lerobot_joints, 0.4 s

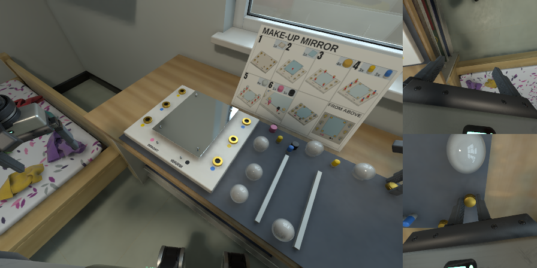R joints 91 83 -123 85 93 -57 -72, 348 -532 23, 0 -1 -100, 96 -29 0, 25. L joints 111 95 -117 126 -95 86 70, 300 385 155, 0 0 -100, -61 79 0, 104. Torso joints 403. Base. Head 5 52. Camera 115 6 509, 61 5 -79, 8 -100 0
{"right_j1.pos": 90.5, "right_j2.pos": 82.8, "right_j3.pos": -123.2, "right_j4.pos": 84.9, "right_j5.pos": 93.0, "right_j6.pos": -57.4, "right_j7.pos": -71.7, "right_grip.pos": 23, "left_j1.pos": 111.1, "left_j2.pos": 94.9, "left_j3.pos": -117.1, "left_j4.pos": 126.3, "left_j5.pos": -95.0, "left_j6.pos": 86.3, "left_j7.pos": 69.8, "left_grip.pos": 95, "t1.pos": 402.7, "forward.pos": 0.0, "left.pos": 0.0, "turn_left.pos": 0.0, "pan.pos": 4.5, "tilt.pos": 52.0}

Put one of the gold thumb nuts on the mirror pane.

{"right_j1.pos": 96.2, "right_j2.pos": 87.3, "right_j3.pos": -117.4, "right_j4.pos": 90.6, "right_j5.pos": 89.7, "right_j6.pos": -68.7, "right_j7.pos": -69.9, "right_grip.pos": 0, "left_j1.pos": 111.0, "left_j2.pos": 94.8, "left_j3.pos": -117.1, "left_j4.pos": 126.2, "left_j5.pos": -95.0, "left_j6.pos": 86.3, "left_j7.pos": 69.8, "left_grip.pos": 95, "t1.pos": 402.7, "forward.pos": 0.0, "left.pos": 0.0, "turn_left.pos": 0.0, "pan.pos": 4.5, "tilt.pos": 52.0}
